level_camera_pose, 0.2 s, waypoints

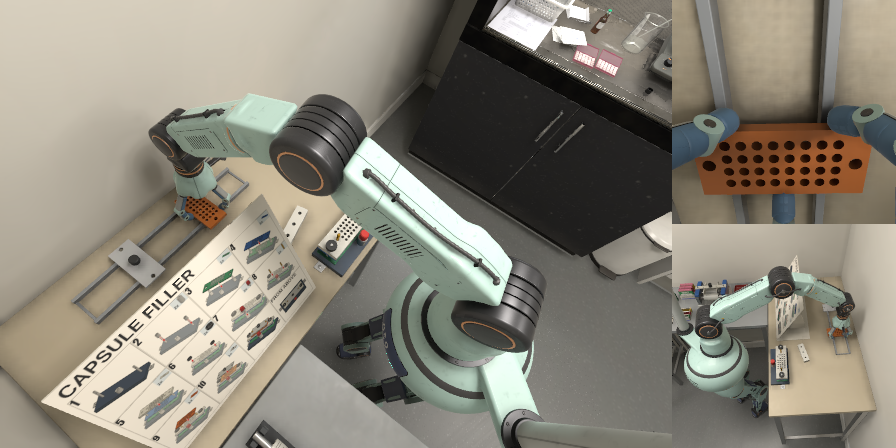R -235 783 461, 0 100 0, 40 0 -92, 71, tips 0 -42 146, 38 20 146, -40 23 147. Base. Camera 812, 11 87 47, 99 -13 0
R441696365500600500540500408071t500500500i500500500m500500500 B500500500

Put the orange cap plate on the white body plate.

R441694365500600500540500408054t500509498i488497498m515492497
